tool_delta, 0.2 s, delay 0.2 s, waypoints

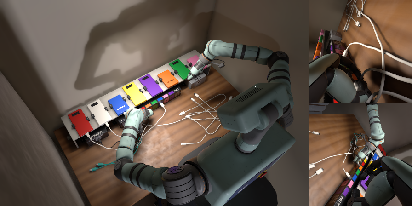R 229 1050 834, -8 99 11, -81 0 -59, 12, tips 15 22 90, 14 57 91, 5 37 63. L -16 1249 708, -18 95 26, -82 0 -57, 0, tips 16 -30 89, 17 -48 90, 5 -37 58. Base. Camera 2074, 2 84 54, 100 -2 0

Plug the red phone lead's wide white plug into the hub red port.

R528540557490492444501t500500500i500500500m500500501 L502506478500500500513t497509502i498493501m500501505 B500500500
